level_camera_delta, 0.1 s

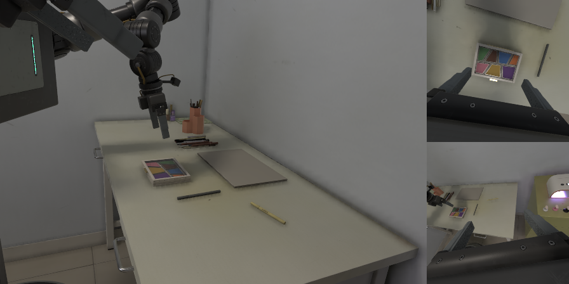R -123 4 363, 61 56 56, 67 1 -74, 110. L -152 264 952, 19 98 8, 41 0 -91, 110. Camera 420, 2 30 95, 100 -6 0

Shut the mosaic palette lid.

done
